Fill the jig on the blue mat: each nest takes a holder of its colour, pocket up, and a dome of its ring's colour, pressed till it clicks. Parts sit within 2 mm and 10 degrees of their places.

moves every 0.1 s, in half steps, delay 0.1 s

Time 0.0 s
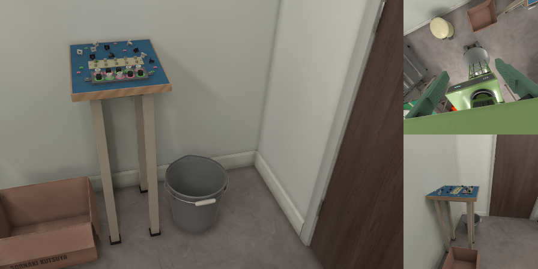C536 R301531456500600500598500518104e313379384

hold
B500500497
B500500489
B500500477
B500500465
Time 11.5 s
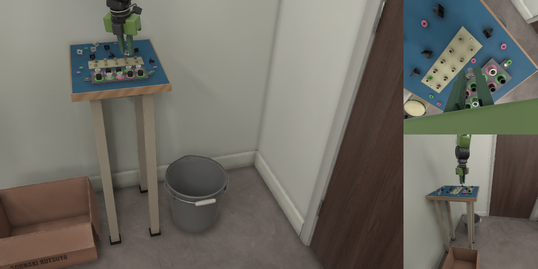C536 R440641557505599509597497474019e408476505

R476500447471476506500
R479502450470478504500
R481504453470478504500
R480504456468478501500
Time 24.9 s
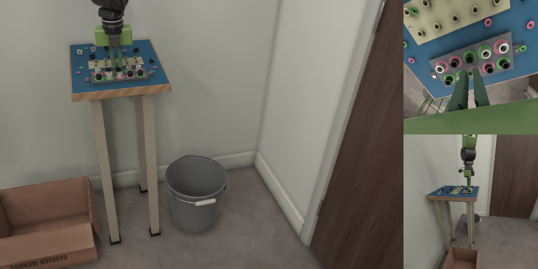C536 R435644539501600501598499522012e411474502

R477496472498520501500
R478506477498520501500
R488512486498516501500
R494510492500510500500
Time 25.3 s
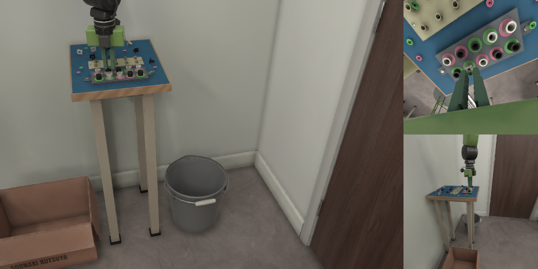C536 R429643533500600500600500505012e409471501

R499508498
hold
R500504500
hold
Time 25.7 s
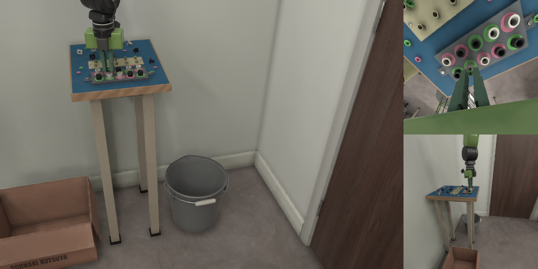C536 R429645532500600500600500502012e409472501

R500502500
hold
hold
R500506500
R500510500
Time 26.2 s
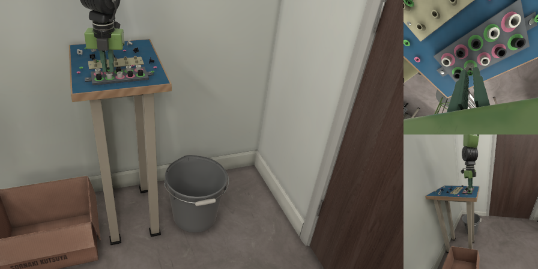C536 R429645532500600500600500502012e409472502

R500512500
R500508500
R500506500
hold
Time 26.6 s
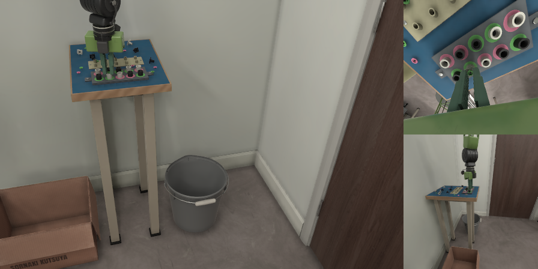C536 R429647532500600500600500502012e410474502

hold
R500504500500500500505
hold
hold
hold
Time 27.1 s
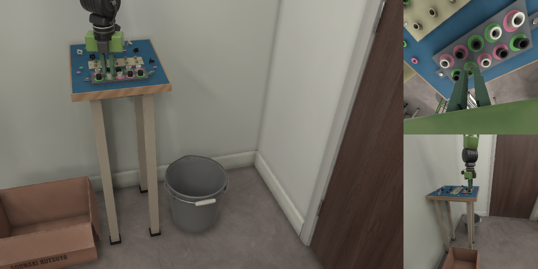C536 R429647532500600500600500502016e410474502

R500504500
R500498500
R500492500
R500488500
R500490500500500500483
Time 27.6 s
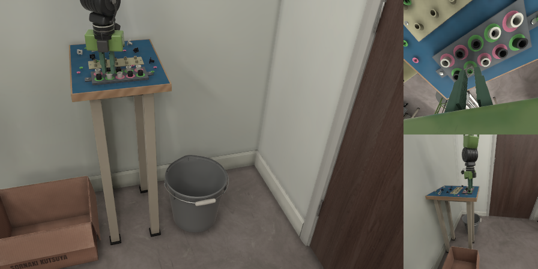C536 R429646532500600500600500502017e410473502

hold
R500504500
R500506500
R500508500
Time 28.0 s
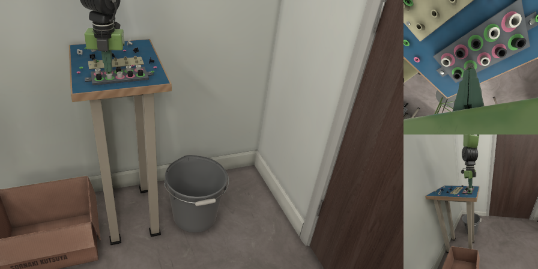C536 R429646532500600500600500502000e409472502

R500506500
R500506500
R500504500
R500504500
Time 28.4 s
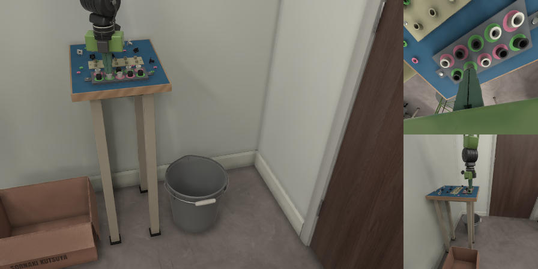C536 R429647532500600500600500502000e410474502

R500504500
R500506500
hold
hold
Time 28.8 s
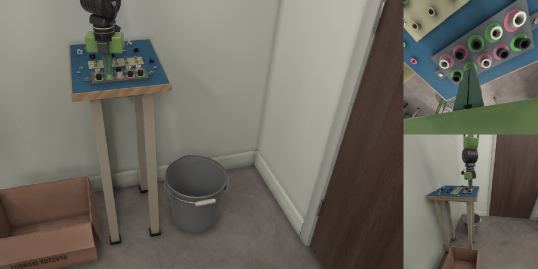C536 R429648532500600500600500502000e410474503

hold
R500506500
R500514500
R500520500
R500522500
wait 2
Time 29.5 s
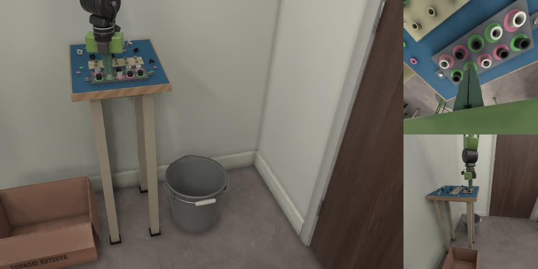C536 R429648532500600501600500502000e410475503

R500508500
R499496502498502501500
R498486508494508505500
R495480515489516507500
R495482532485522508500
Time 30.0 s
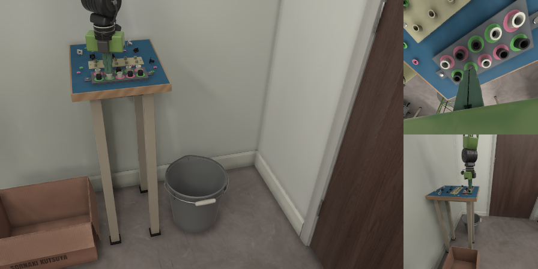C536 R429647533499600498600501500000e410474503

R492486548483526509528
R487490565481526509500
R485492579481526509500
R482496589481526507500
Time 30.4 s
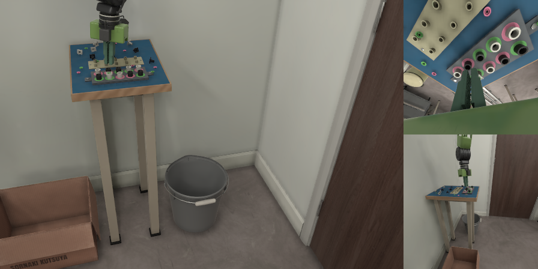C536 R427643543491599487598507481010e406477507

R483498591481526507500
R484502589481524507500
R485508587482524505500
R485510577480526504500
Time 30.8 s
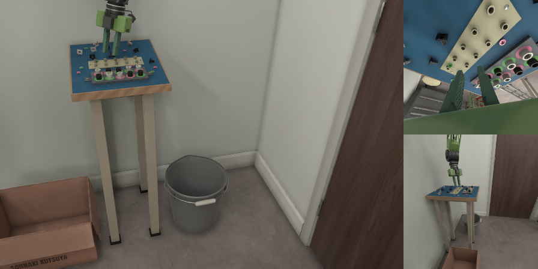C536 R423642562482595475592507461028e402491516

R488512563478524504500
R492514541480520504500
R493512523484518504500
R497510512489512503500
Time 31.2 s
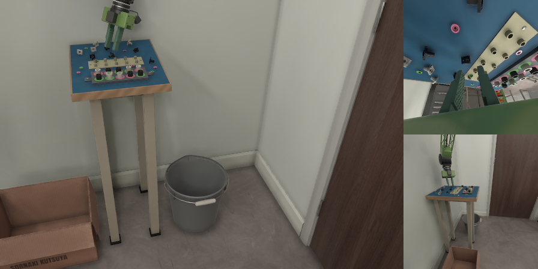C536 R421645576473589464583502445028e400509523

R499508504493506502500
R499506502
R502500501500502500500
hold
